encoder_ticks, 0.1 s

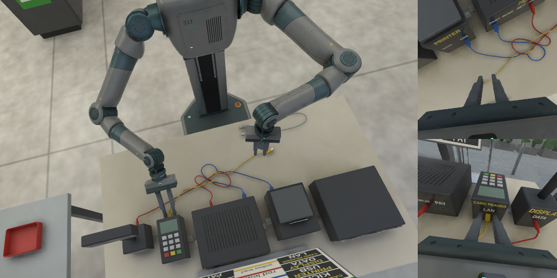R joints 31 46 -47 102 11 -53 55, 743 -337 900, 82 -1 -57, 0 -100 0, 30. L joints 79 31 -87 107 73 -87 57, 601 106 988, 13 -4 -99, -31 -95 -1, 26. Torso joints 803. Base. Camera 951 -89 2010, -42 0 -91, 22 97 -10
2406,2573,1512,3206,2174,1450,2669,30,2949,2406,1064,3269,2884,1064,2702,26,803,0,0,2048

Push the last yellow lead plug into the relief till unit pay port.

2394,2590,1518,3246,2173,1430,2679,30,2953,2434,1034,3275,2914,1086,2445,26,804,0,0,2048
